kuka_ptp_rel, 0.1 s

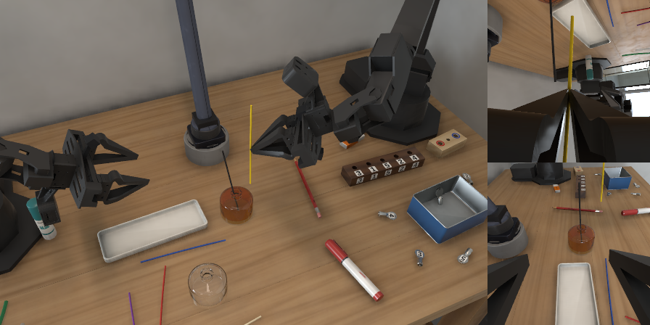R joints 46 -29 151 82 39 73, 166 -175 164, -3 88 -48, 100 5 3, 66. L joints 50 10 103 67 61 -108, 224 20 196, -42 -76 -50, 84 -53 11, 2. Camera 721 -208 702, -66 27 -70, 38 92 0

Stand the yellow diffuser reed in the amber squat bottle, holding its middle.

L: PTP_REL {A1 0.34, A2 0.37, A3 0.00, A4 0.40, A5 0.00, A6 -0.19}
L: GRIP(0.0)
